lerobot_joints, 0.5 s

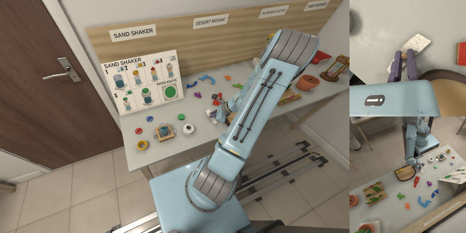R joints 56 39 6 125 45 49 12, 392 -233 23, 41 48 -78, 77 -64 0, 12. Torso joints 470. Base. Camera 9 157 650, 57 -22 -79, -37 -93 0
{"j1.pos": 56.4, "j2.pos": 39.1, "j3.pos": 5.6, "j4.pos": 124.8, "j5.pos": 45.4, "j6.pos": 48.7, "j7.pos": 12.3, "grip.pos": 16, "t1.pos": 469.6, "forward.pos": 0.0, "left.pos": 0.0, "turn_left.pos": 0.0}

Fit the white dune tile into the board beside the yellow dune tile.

{"j1.pos": 56.2, "j2.pos": 35.7, "j3.pos": 4.8, "j4.pos": 125.6, "j5.pos": 45.2, "j6.pos": 50.2, "j7.pos": 14.9, "grip.pos": 13, "t1.pos": 469.6, "forward.pos": 0.0, "left.pos": -0.1, "turn_left.pos": 0.0}
